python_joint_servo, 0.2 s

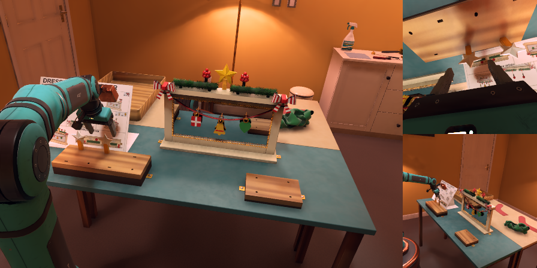R joints -19 -12 118 -8 53 20, 582 154 163, 39 2 -92, -4 100 0, 80. Base. Camera -316 -377 739, 85 14 -50, 19 -98 5
arm.servo_j([-0.333, -0.216, 2.052, -0.140, 0.925, 0.355])
arm.gripper.move(0.080)
base.move(0.000, 0.000, 0.000)

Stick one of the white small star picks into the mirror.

arm.servo_j([-0.332, -0.209, 2.060, -0.141, 0.911, 0.356])
